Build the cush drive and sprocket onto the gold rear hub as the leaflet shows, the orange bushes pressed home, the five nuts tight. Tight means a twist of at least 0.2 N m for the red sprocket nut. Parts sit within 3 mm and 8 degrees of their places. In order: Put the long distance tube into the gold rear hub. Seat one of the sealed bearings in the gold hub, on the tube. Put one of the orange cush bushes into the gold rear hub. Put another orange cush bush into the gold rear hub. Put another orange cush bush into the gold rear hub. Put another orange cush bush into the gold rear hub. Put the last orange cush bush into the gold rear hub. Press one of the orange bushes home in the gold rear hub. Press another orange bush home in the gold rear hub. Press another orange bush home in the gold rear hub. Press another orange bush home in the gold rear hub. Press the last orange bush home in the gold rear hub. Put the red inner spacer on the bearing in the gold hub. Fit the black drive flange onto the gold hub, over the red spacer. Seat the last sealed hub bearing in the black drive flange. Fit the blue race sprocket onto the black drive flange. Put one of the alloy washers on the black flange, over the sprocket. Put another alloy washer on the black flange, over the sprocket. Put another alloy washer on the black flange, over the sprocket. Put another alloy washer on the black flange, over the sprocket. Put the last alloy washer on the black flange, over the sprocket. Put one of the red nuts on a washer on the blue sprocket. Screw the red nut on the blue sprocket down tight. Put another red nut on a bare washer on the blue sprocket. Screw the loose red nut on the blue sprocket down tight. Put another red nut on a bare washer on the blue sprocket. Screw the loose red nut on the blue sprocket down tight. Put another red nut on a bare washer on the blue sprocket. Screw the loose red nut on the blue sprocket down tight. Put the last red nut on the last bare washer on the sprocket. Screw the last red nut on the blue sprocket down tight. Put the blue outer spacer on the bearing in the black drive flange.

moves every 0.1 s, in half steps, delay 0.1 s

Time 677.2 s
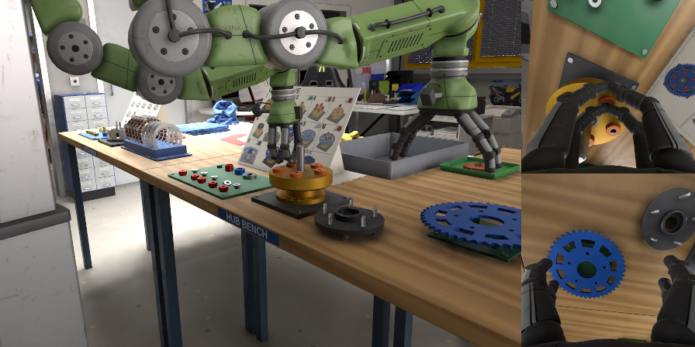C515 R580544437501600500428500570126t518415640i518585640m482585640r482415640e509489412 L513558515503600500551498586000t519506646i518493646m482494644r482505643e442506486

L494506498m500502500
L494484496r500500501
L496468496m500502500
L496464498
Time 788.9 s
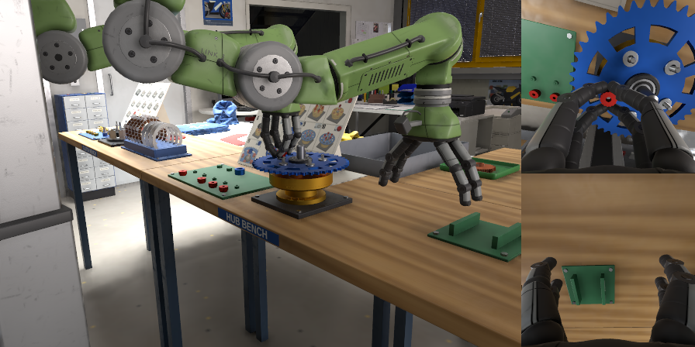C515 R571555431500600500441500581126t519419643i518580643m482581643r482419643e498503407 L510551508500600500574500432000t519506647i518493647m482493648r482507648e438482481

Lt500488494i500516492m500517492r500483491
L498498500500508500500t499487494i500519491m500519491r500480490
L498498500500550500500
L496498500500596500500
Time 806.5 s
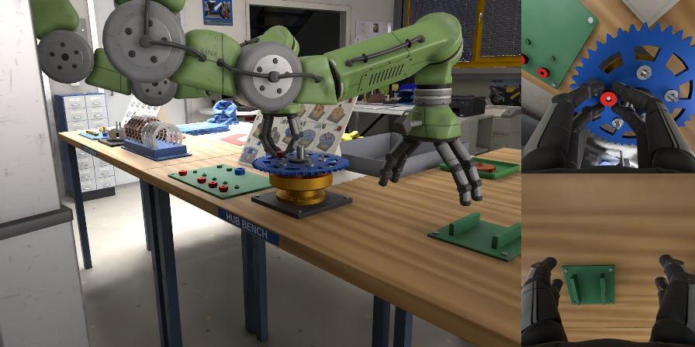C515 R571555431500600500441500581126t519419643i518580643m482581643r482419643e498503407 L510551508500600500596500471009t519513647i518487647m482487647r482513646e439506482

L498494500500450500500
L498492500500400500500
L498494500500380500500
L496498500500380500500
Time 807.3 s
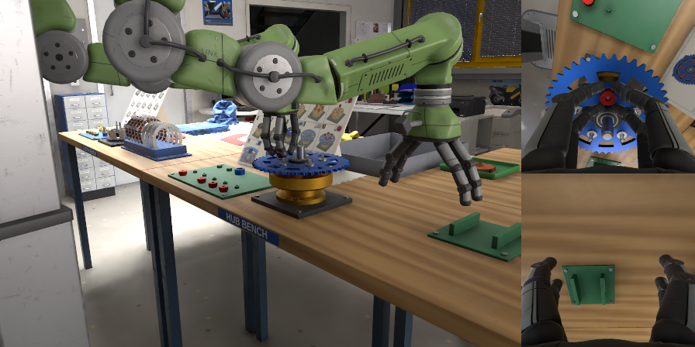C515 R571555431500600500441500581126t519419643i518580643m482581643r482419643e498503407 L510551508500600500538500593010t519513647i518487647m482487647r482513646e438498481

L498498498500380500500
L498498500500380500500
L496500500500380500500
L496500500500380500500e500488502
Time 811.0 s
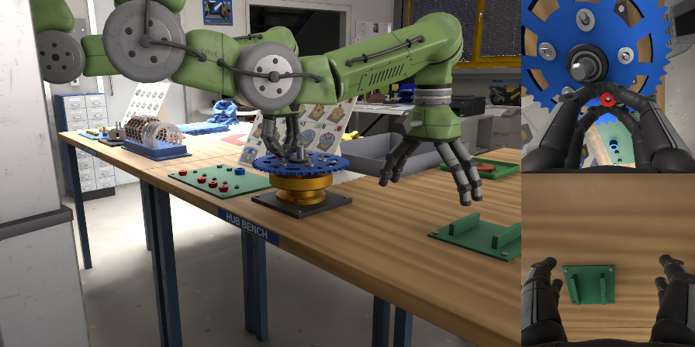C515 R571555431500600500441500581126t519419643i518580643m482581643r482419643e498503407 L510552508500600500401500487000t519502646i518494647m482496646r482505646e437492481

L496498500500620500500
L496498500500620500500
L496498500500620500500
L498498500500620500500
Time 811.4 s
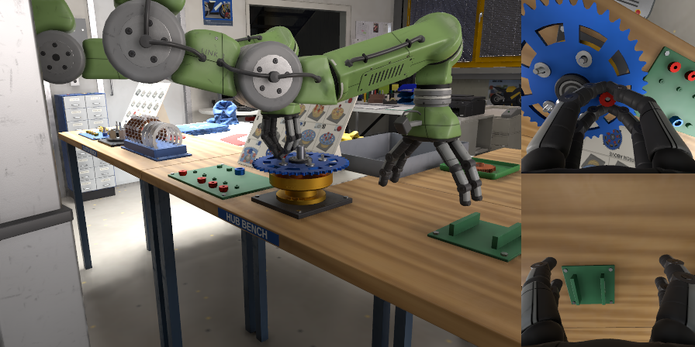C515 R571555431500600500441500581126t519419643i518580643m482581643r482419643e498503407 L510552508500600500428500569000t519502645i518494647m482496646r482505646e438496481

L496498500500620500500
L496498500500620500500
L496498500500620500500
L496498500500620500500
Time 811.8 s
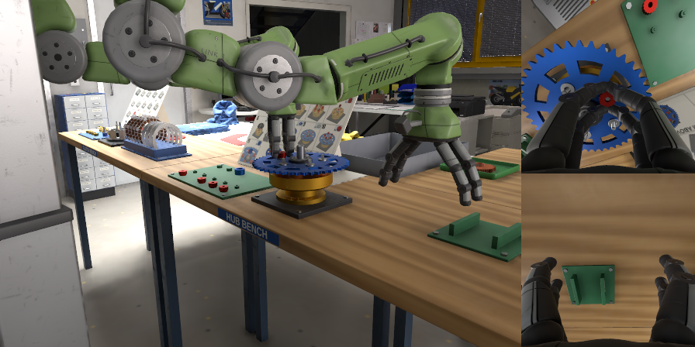C515 R571555431500600500441500581126t519419643i518580643m482581643r482419643e498503407 L510552508500600500509500600000t519502645i518494647m482496646r482505646e438499481

L496498500500620500500
L496498500500620500500
L494498500500620500500
L494498500500620500500
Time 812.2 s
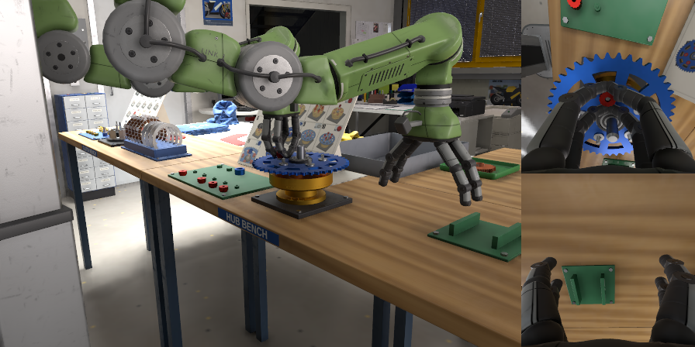C515 R571555431500600500441500581126t519419643i518580643m482581643r482419643e498503407 L510552508500600500584500555000t519502645i518494647m482496646r482505646e439503481

L496498500500620500500
L498498502500612498500
L496498502500570498500t498468474
L496498502500526500500i500550452
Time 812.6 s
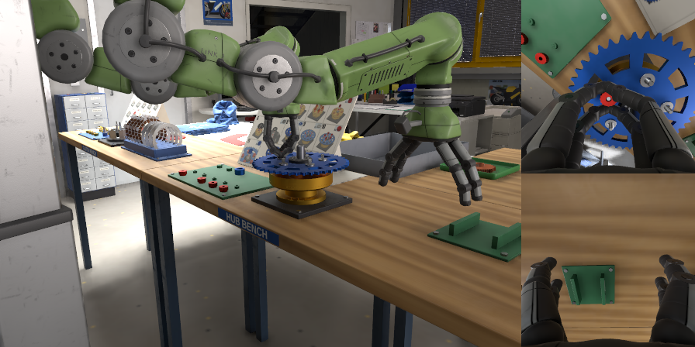C515 R571555431500600500441500581126t519419643i518580643m482581643r482419643e498503407 L510552508500600500597500476000t520499643i518493647m482498645r482504645e439506482

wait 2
Lt499472478i500548457m500542462r500456461
Lt499486491i500531478m500525482r500472481
Lt499506501i500506495m500500498r500497497
Lt499513503i500495499m500490501r500507500
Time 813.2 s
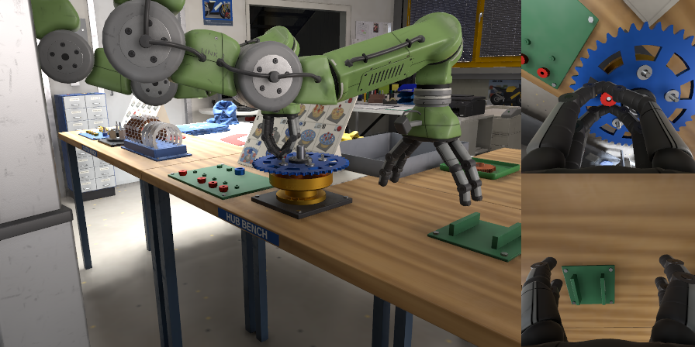C515 R571555431500600500441500581126t519419643i518580643m482581643r482419643e498503407 L510552508500600500596500471000t519501644i518492647m482497645r482506646e439506482

hold
Lr500506501
Lt500503501m500496501r500504501
hold
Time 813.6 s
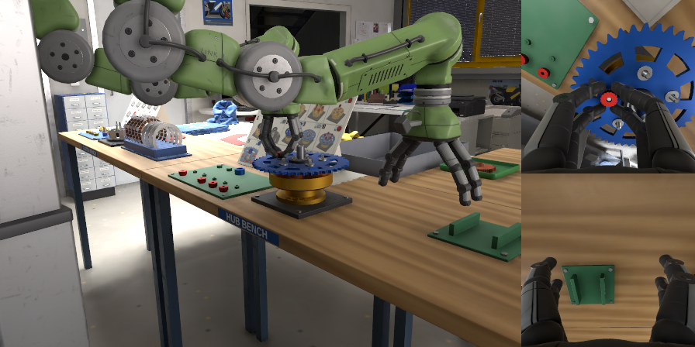C515 R571555431500600500441500581126t519419643i518580643m482581643r482419643e498503407 L510552508500600500596500471009t518512646i518488647m482488646r482512646e439506482

L496486498r500501500
L498464498500498500500
L498444500500478500500t500506500i500494500m500494500r500505500
L496432500500446500500t500510500i500490500m500490500r500510500
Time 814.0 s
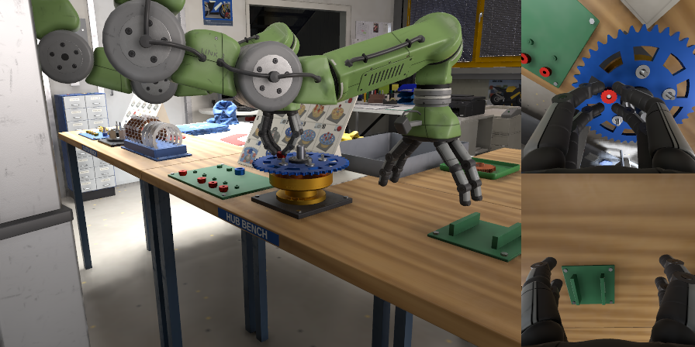C515 R571555431500600500441500581126t519419643i518580643m482581643r482419643e498503407 L510547508500600500596500473010t518513647i518487647m482487646r482513646e440502482

L494434500500420500500r500509500
L494446502500402500500
L492464502500392500500
L494480502500392500500
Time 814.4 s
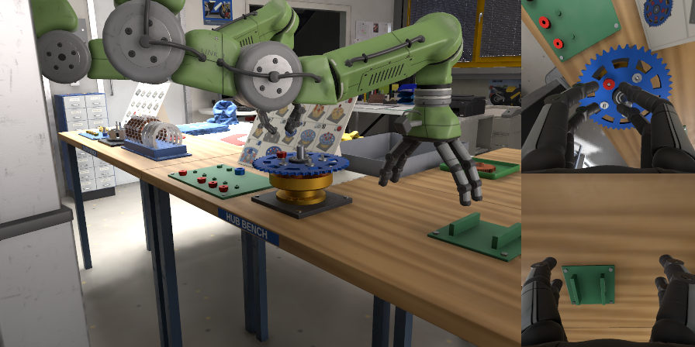C515 R571555431500600500441500581126t519419643i518580643m482581643r482419643e498503407 L510534508500600500594500535029t518523647i518478647m482478646r482522646e439491482

L494492502500390500500
L494502502500392500500
L494510502500392500500
L494514502500390500500
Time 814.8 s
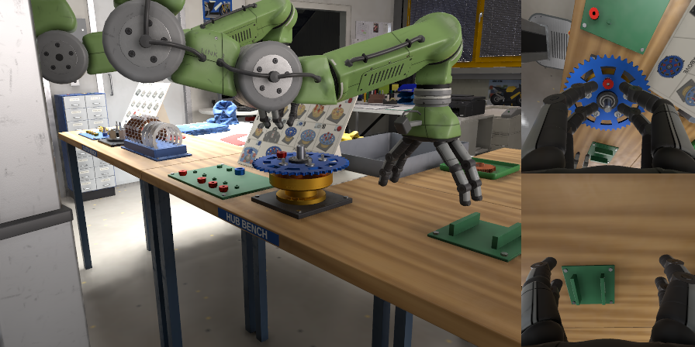C515 R571555431500600500441500581126t519419643i518580643m482581643r482419643e498503407 L509533508500600500539500592030t518523647i518477647m482477646r482523646e438486482

L492516502500392500500
L492516500500392500500
L494516500500392500500
L494516502500392498500
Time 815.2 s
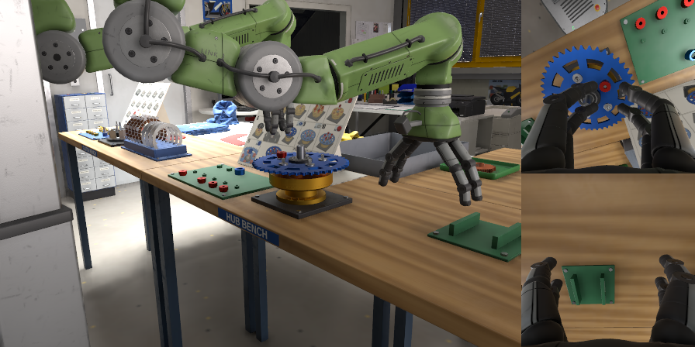C515 R571555431500600500441500581126t519419643i518580643m482581643r482419643e498503407 L508537509499600500459500591030t518523647i518477647m482477646r482523646e436484481

L494516502500392498500
L494516502500392500500
L494516500500392500500
L494516500500392500500
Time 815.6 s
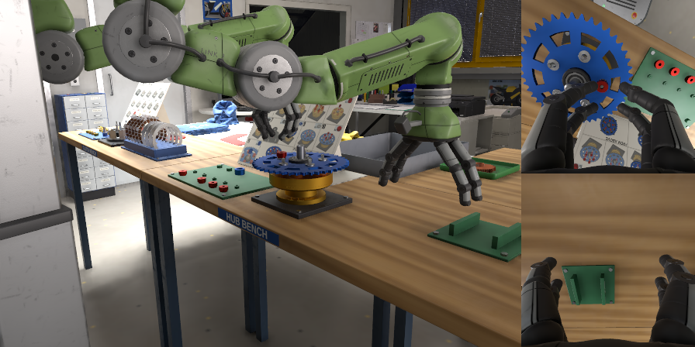C515 R571555431500600500441500581126t519419643i518580643m482581643r482419643e498503407 L507541509500600500406500533030t518523647i518477647m482477646r482523646e435481481

L492516502500392500500
L492514502500392500500
L492514502500394500500
L494514500500398498500
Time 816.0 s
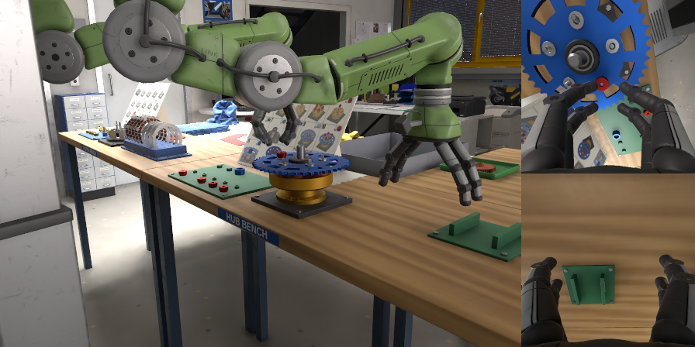C515 R571555431500600500441500581126t519419643i518580643m482581643r482419643e498503407 L507544510500600500411499455030t518523647i518477647m482477646r482523646e435480481

L494514500500414498500
L496508502500440500500
L496504502500464500500
L498500500500484500500
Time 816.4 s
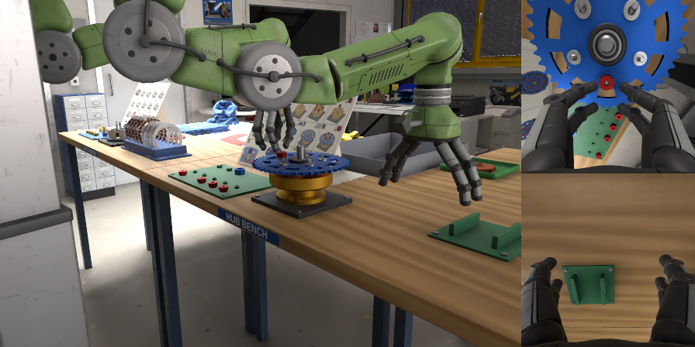C515 R571555431500600500441500581126t519419643i518580643m482581643r482419643e498503407 L506547510500600499448500414030t518523647i518477647m482477646r482523646e434481481

Le500558500
Le500556498
Le498556500
Le498556500
Le498556500
hold
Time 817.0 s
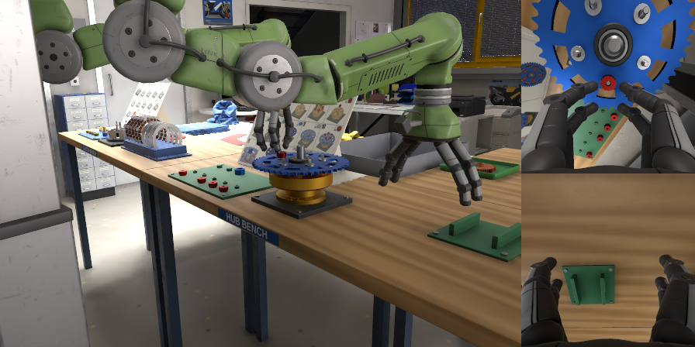C515 R571555431500600500441500581126t519419643i518580643m482581643r482419643e498503407 L506547510500600499452500413030t518523647i518477647m482477646r482523646e434481481

hold
L496510500
L496518500t500497500i500503500m500502500r500498500
L496514500t500495500i500505500m500505500r500495500
Lt500495500i500505500
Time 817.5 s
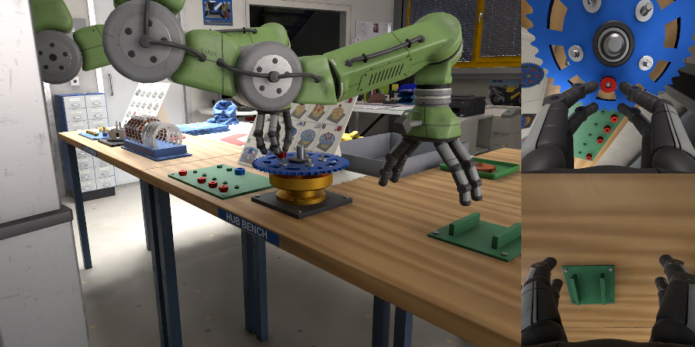C515 R571555431500600500441500581126t519419643i518580643m482581643r482419643e498503407 L506550510500600499452499413025t518521647i518479647m482479646r482521646e434482481

L498500500t500495500i500505500m500505500r500495500
Lt500499500i500501500m500505500r500495500
Lm500505500r500495500e498514500
Lt500500499i500500499m500505500r500495500
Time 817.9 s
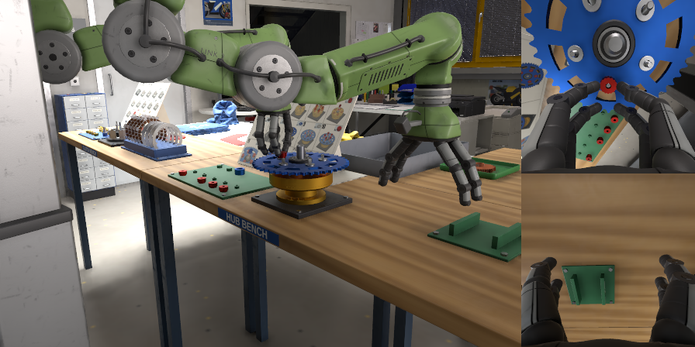C515 R571555431500600500441500581126t519419643i518580643m482581643r482419643e498503407 L506550510500600499451500413023t518519647i518480647m482485646r482516646e434483481

Lm500505500r500495500
Lm500505500r500495500
Lm500505500r500495500
Lm500505500r500495500
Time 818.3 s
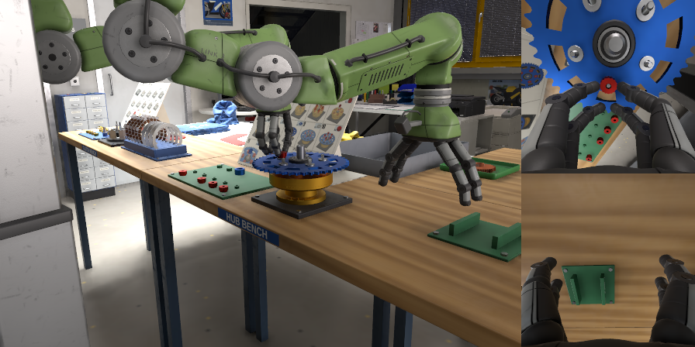C515 R571555431500600500441500581126t519419643i518580643m482581643r482419643e498503407 L506550510500600499451500413024t518520647i518480647m482490647r482510647e434483481

Lm500505500r500495500
Lm500501500r500499500
Lt500484494i500523491m500521489r500480489
Lt500470484i500541475m500538471r500462471
Lt500461475i500551461m500547455r500453455
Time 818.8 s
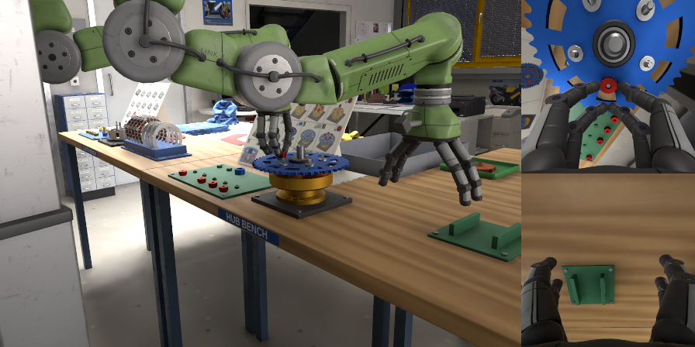C515 R571555431500600500441500581126t519419643i518580643m482581643r482419643e498503407 L506550510500600499451500413019t518518646i518482646m482495646r482506646e434483481

Lt500465477i500546466m500544459r500456459
Lt500469479i500545465m500544459r500456459
Lt500468479m500544459r500455459
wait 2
L496510500500510500500
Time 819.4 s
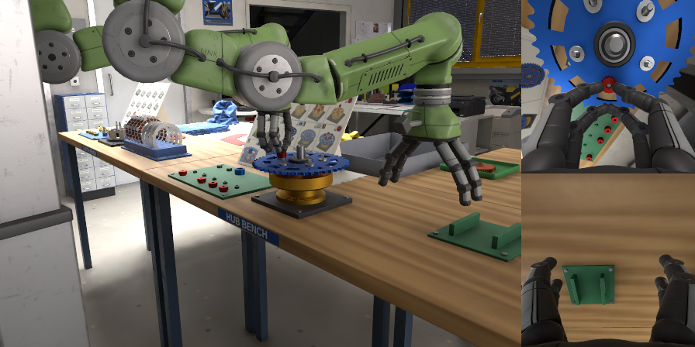C515 R571555431500600500441500581126t519419643i518580643m482581643r482419643e498503407 L506550510501600500452500413010t518513644i518486644m482496645r482505644e434483481

L498514502500524500500
L500516504500546502500
L504516506500570502500
L508516508500588502500
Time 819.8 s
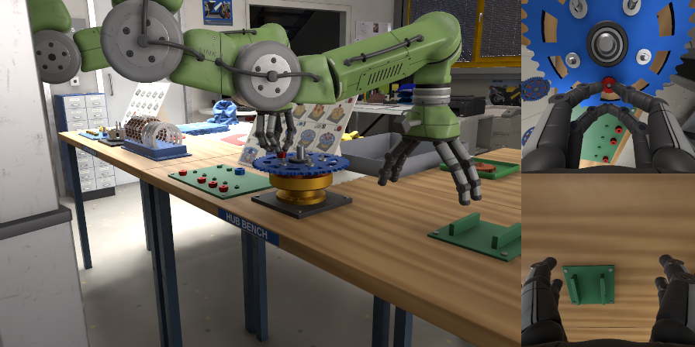C515 R571555430501600500441500581126t519419643i518580643m482581643r482419643e498503407 L507550511501600499426501432010t519512644i518486644m482496645r482505644e435484482

L510516506502598502500
L510516504502594502500
L508516500502588502500
L506516500502576502500
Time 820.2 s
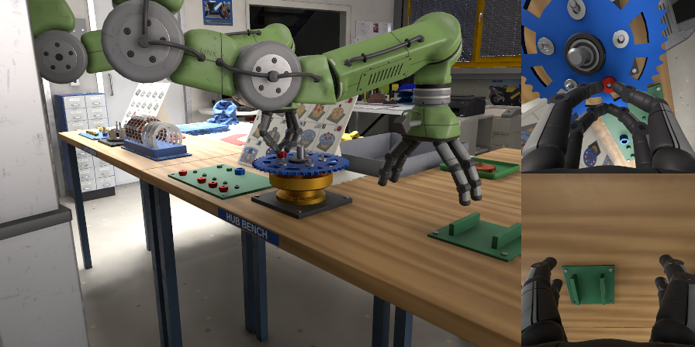C515 R571555431501600500441500581126t519419643i518580643m482581643r482419643e498503407 L510550512501600499400501493010t520512644i518487644m482496645r482505644e438487483

L504516498502562502500
L500516498500536502500
L496516500500514502500
hold
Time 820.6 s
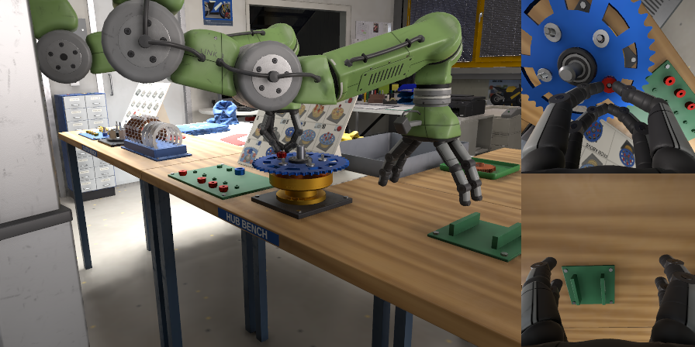C515 R571555430501600500441500581126t519419643i518580643m482581643r482419643e498503407 L512550512500600499402501521010t520513644i518487644m482496645r482505644e440487484

hold
Lt498471482i500542469m500541464r500459464
Lt499482492i500528486m500524484r500476484
L494502500t499497501i500506500m500499499r500501499
L494480500t499503503i500497503m500488502r500511502
L488458500502512500500t499509503i500492502m500484502r500515502
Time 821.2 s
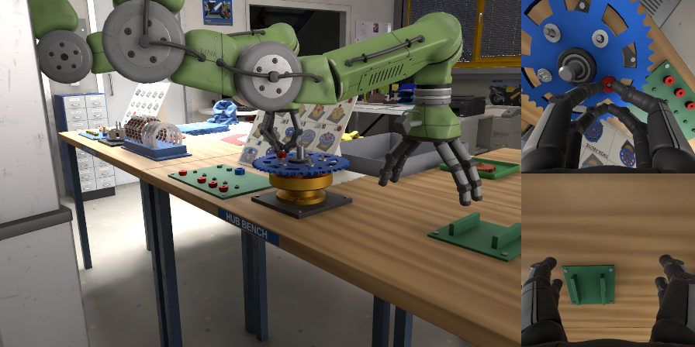C515 R572555431500600500441500581126t519419643i518580643m482581643r482419643e498503407 L511548512500600499402500521009t520512645i518486646m482493645r482508645e440487484

L476444502502530500500t498516502i500486501m500482502r500518502
L456462506500556500500t499511500i500489500
L434494513500586500500i500494500
L422520515500604500500
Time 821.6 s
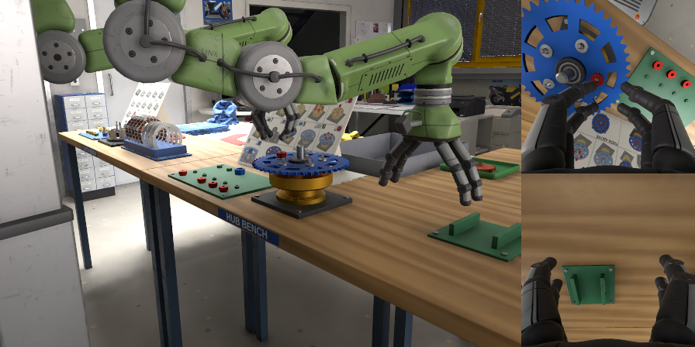C515 R571555430500600500441500581126t519419643i518580643m482581643r482419643e498503407 L503541514500600500419500559035t518526647i518475647m482476647r482524647e433487482

L420532519500610500500
L422544519500612502500
L422560517500610502500
L428572513500600502500
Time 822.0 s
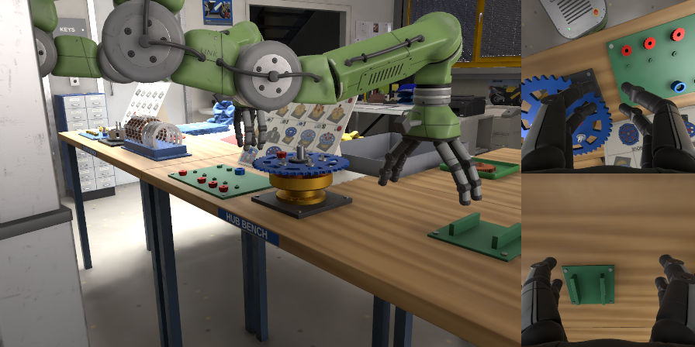C515 R571555431500600500441500581126t519419643i518580643m482581643r482419643e498503407 L486551518500600499487500599035t518526646i518474647m482475647r482525647e420497479

L438578511500584500500
L454568508502564500500
L468550506502544500500
L482528504500526500500
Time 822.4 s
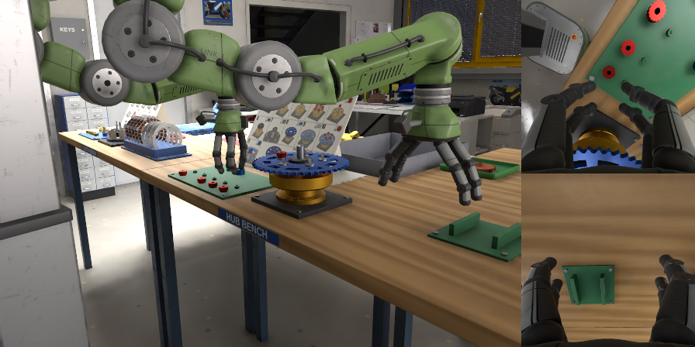C515 R571555431500600500441500581126t519419643i518580643m482581643r482419643e498503407 L476565520500600500536500593035t518526646i518474647m482475647r482525647e413507477

L490512500500512500500
hold
hold
hold
hold
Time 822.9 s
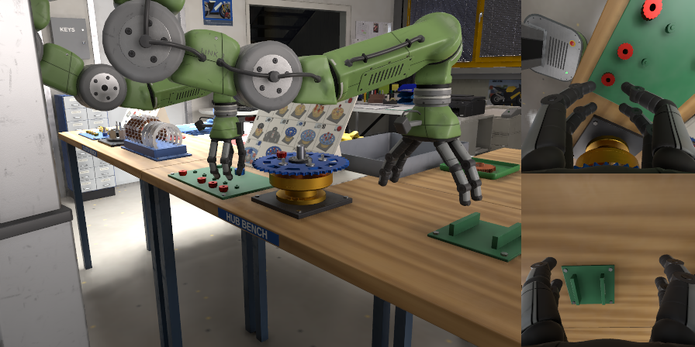C515 R571555431500600500441500581126t519419643i518580643m482581643r482419643e498503407 L475567520500600500541500591035t518526646i518474647m482475647r482525647e412507476

L500512500
L500524498
L500534498
L500538498
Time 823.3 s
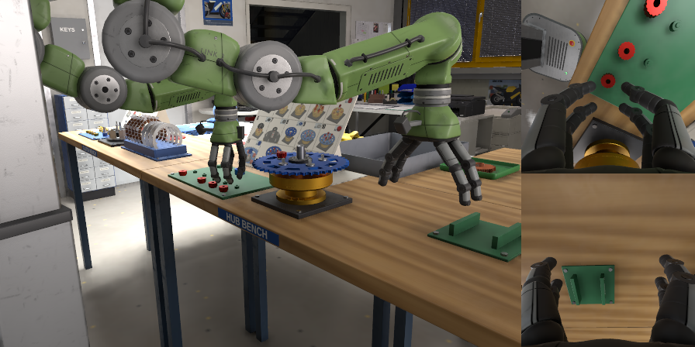C515 R571555431500600500441500581126t519419643i518580643m482581643r482419643e498503407 L475572520499600500541500591035t518526646i518474647m482475647r482525647e412509476

L500532500
L498520500
L496510498
hold
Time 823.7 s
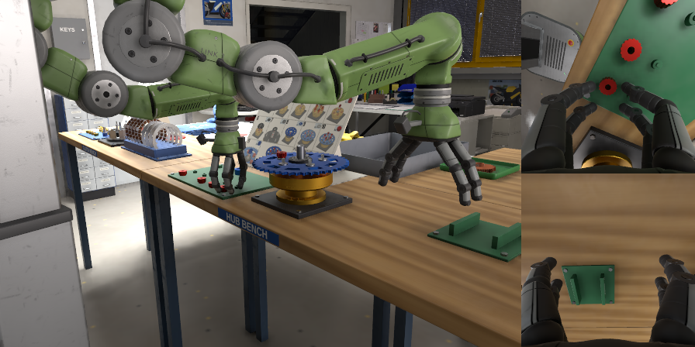C515 R571555431500600500441500581126t519419643i518580643m482581643r482419643e498503407 L476577520499600500541500591035t518526646i518474647m482475647r482525647e412511476

L498500500
Lt500498500i500503500m500503500r500497500
Lt500495500i500505500m500506500r500495500
Li500505500r500495500
Lt500495500i500505500m500506500r500495500
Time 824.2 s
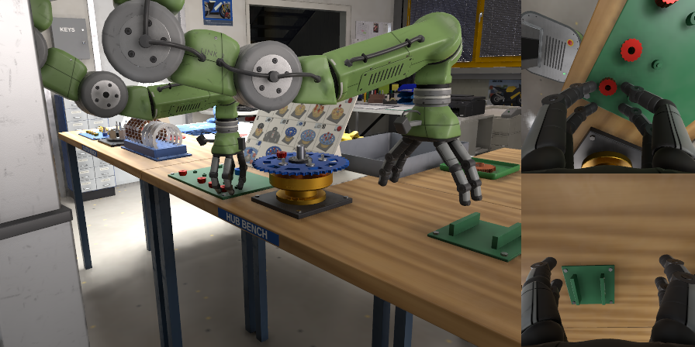C515 R571555431500600500441500581126t519419643i518580643m482581643r482419643e498503407 L476577520499600500541500591029t518523646i518477647m482478647r482522647e412511476

Lt500495500i500505500m500506500r500495500
Lt500495500i500505500m500506500r500495500
Lt500501500i500501500m500506500r500495500
Lt500501500m500506500r500495500
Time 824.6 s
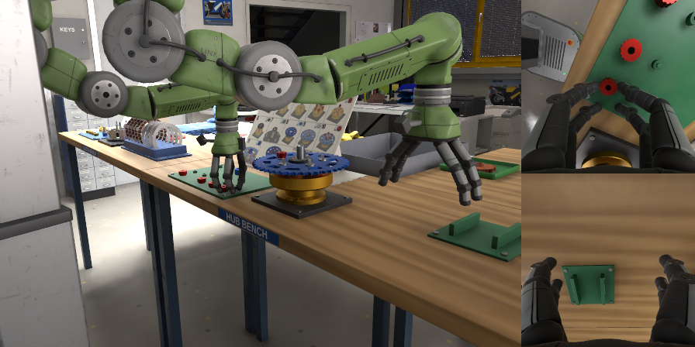C515 R571555431500600500441500581126t519419643i518580643m482581643r482419643e498503407 L476577520499600500541500591022t518519647i518480647m482485647r482517647e412511476

Lm500506500r500495500
Lm500506500r500495500
Lm500506500r500495500
Lm500505500r500495500
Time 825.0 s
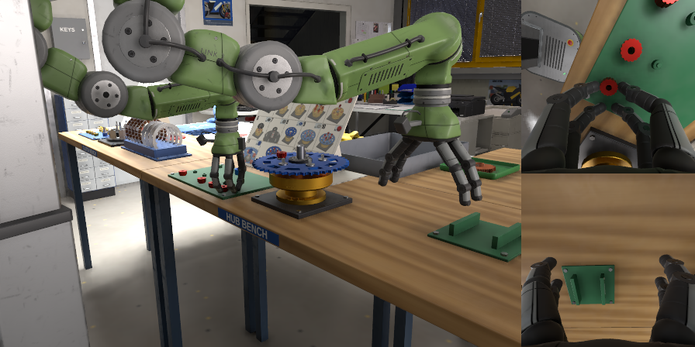C515 R571555431500600500441500581126t519419643i518580643m482581643r482419643e498503407 L476577520499600500541500591024t518520647i518481647m482492647r482511647e412511476

Lr500494500
Lt500498499i500502499m500502499r500499499
Lt500494498i500509497m500508496r500493496
Lt500490496i500515494m500514492r500488493
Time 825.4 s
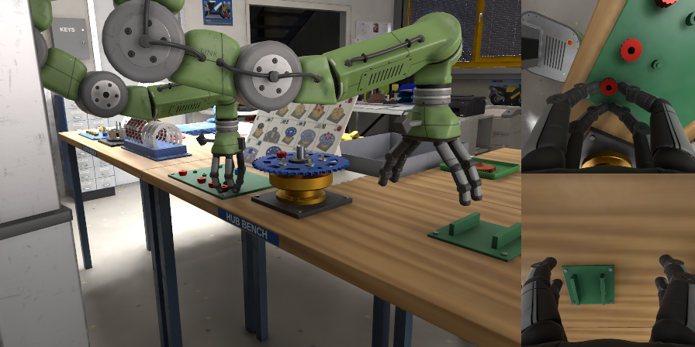C515 R571555431500600500441500581126t519419643i518580643m482581643r482419643e498503407 L476577520499600500541500591022t518520646i518481647m482495647r482508646e412511476

Lt500488496i500518493m500517491r500484492
hold
hold
L498478498
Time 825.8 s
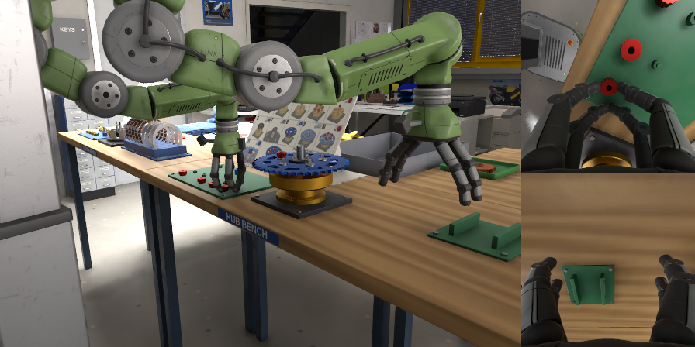C515 R571555431500600500441500581126t519419643i518580643m482581643r482419643e498503407 L476577520499600500541500591020t518519646i518483646m482496646r482507646e412511476

L498452498
L504428496
L512414490500502500500
L532416476500504500500
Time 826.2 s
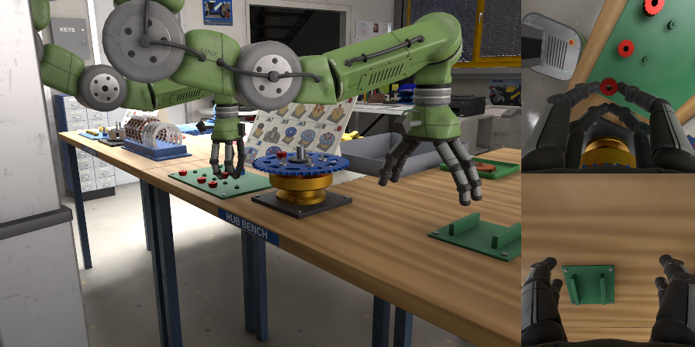C515 R571555431500600500441500581126t519419643i518580643m482581643r482419643e498503407 L477563519500600501542500591020t518519646i518483646m482496646r482507646e413506476

L552424464498506500500
L566432457498508500500
L572438453500508500500
L574442451500508500500
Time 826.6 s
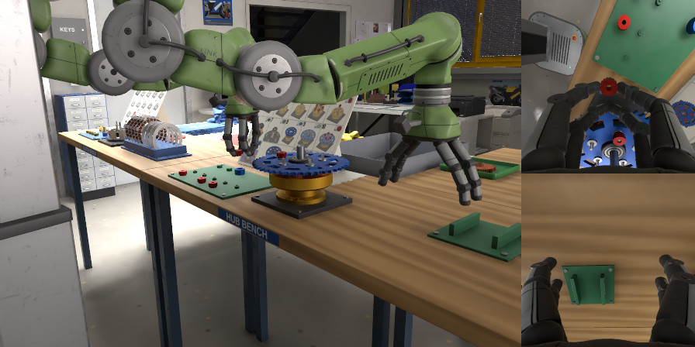C515 R571555431500600500441500581126t519419643i518580643m482581643r482419643e498503407 L490548510500600501546500589020t518519646i518483646m482496646r482507646e421498478

L572446449498510500500
L574450447498510500500
L576460447500508500500
L576482447500508498500
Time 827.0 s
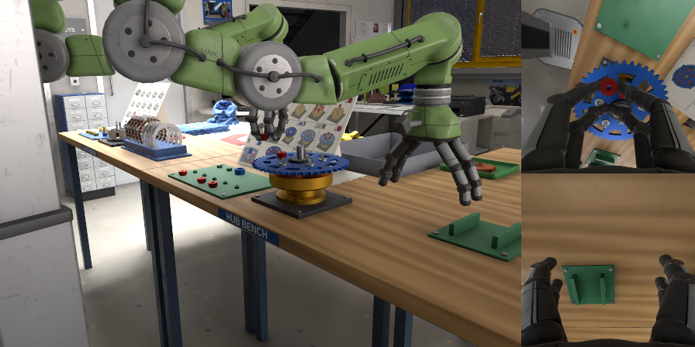C515 R571555431501600500441500581126t519419643i518580643m482581643r482419643e498503407 L507538499499600500552500585020t518519646i518483646m482496646r482507646e435490477

L574504449500510498500
L568522453500510498500
L558534461500506498500
L546536468500504498500
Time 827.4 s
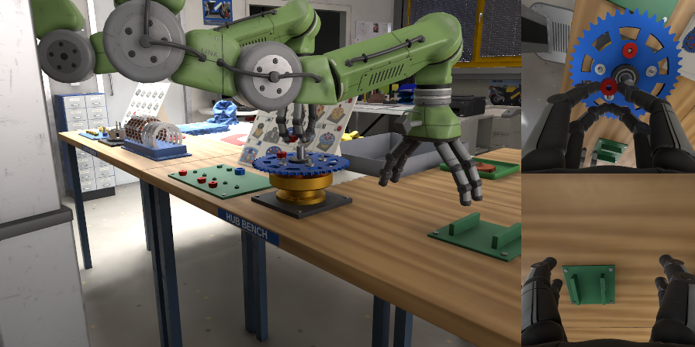C515 R572555431500600500441500581126t519419643i518580643m482581643r482419643e498503407 L522542489498600501558500582020t518519646i518483646m482496646r482507646e447488475

L536530474500504498500
L524522484500504496500
L514514490
L506506494498502498500
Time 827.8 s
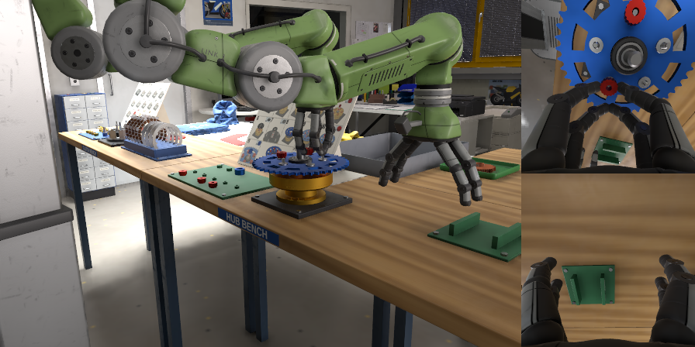C515 R571555431500600500441500581126t519419643i518580643m482581643r482419643e498503407 L529547484499600501560500580020t518519646i518483646m482496646r482507646e452489474

L500502498
hold
hold
hold
L496506502
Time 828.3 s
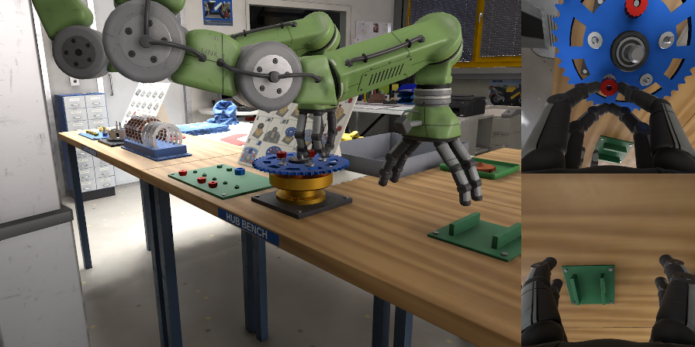C515 R571555431500600500441500581126t519419643i518580643m482581643r482419643e498503407 L529547484500600500560500580020t518519646i518483646m482496646r482507646e453489474

L496512502
L496516502
L496514500
L498508500
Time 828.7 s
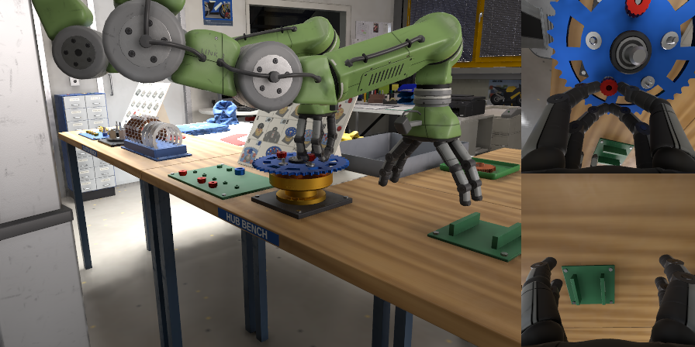C515 R571555431500600500441500581126t519419643i518580643m482581643r482419643e498503407 L529550484499600500560501580020t518518646i518483646m482496646r482507646e453491474

hold
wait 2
Lt500492497i500512496m500512494r500488495
Lt500497499i500504499m500504498r500496498
L496500500t500501500i500499500m500499500r500501500
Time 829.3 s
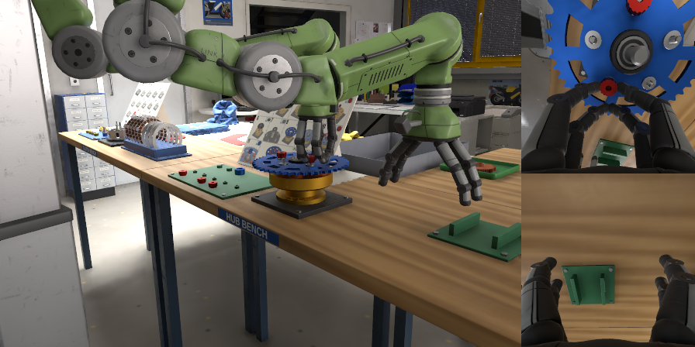C515 R571555431500600500441500581126t519419643i518580643m482581643r482419643e498503407 L529551484500600500560500580022t518519646i518481647m482495646r482508646e453491474

Lt500502500m500499500r500501500
Lt500502500i500499500m500498500r500502500
Lt500502500i500498500m500498500r500502500
Lt500505500i500495500m500493500r500507500
Li500495500m500488500r500511500
